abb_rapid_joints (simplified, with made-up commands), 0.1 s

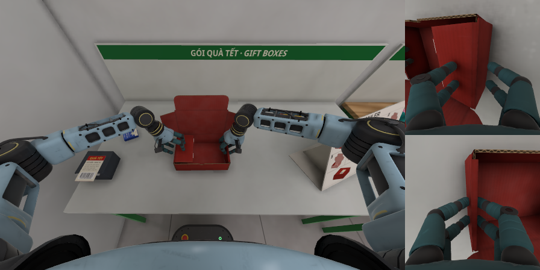R joints 81 39 -101 96 87 -66 -34, 473 -117 64, -1 17 -99, -1 99 17, 4, tips 19 -10 130, 19 10 130, -19 10 130, -19 -10 130. L joints 66 49 -83 98 91 -63 -45, 474 120 79, 0 -42 -91, -1 91 -42, 50, tips 19 32 131, 19 -34 131, -19 -32 131, -19 32 131. Torso joints 724. Base. Head 0 52. Camera 128 0 617, 61 0 -79, 0 -100 0
T_ROB_R: MoveAbsJ [80.8,39.1,-100.9,95.6,86.7,-66.2,-33.9], v10, fine, tool0;
T_ROB_R: g_MoveTo 3.9;
T_ROB_R: Set_thumb [18.7,-10.5,129.6];
T_ROB_R: Set_index [18.6,9.6,129.8];
T_ROB_R: Set_middle [-18.6,9.9,129.6];
T_ROB_R: Set_ring [-18.6,-10.3,129.6];
T_ROB_L: MoveAbsJ [66.4,48.7,-83.2,98.0,90.8,-62.7,-45.2], v10, fine, tool0;
T_ROB_L: g_MoveTo 49.5;
T_ROB_L: Set_thumb [18.6,32.2,131.0];
T_ROB_L: Set_index [18.6,-33.6,130.8];
T_ROB_L: Set_middle [-18.6,-32.4,130.7];
T_ROB_L: Set_ring [-18.6,32.4,131.5];
Set_torso [723.5];
Set_base [0.0,0.0,0.0];
Set_head [0.0,52.0];

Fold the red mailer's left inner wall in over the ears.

T_ROB_R: MoveAbsJ [80.6,39.1,-100.9,95.4,86.8,-66.0,-34.1], v10, fine, tool0;
T_ROB_R: g_MoveTo 0.0;
T_ROB_R: Set_thumb [18.7,0.7,124.7];
T_ROB_R: Set_index [18.6,-12.3,116.9];
T_ROB_R: Set_middle [-18.6,-10.1,118.6];
T_ROB_R: Set_ring [-18.6,10.8,118.6];
T_ROB_L: MoveAbsJ [68.2,43.6,-87.2,96.0,84.4,-65.2,-39.1], v300, fine, tool0;
T_ROB_L: g_MoveTo 52.6;
T_ROB_L: Set_thumb [18.1,33.1,130.4];
T_ROB_L: Set_index [18.6,-36.8,131.7];
T_ROB_L: Set_middle [-18.6,-32.0,131.1];
T_ROB_L: Set_ring [-18.6,32.3,131.5];
Set_base [0.0,0.1,0.0];
Set_head [-0.1,51.9];
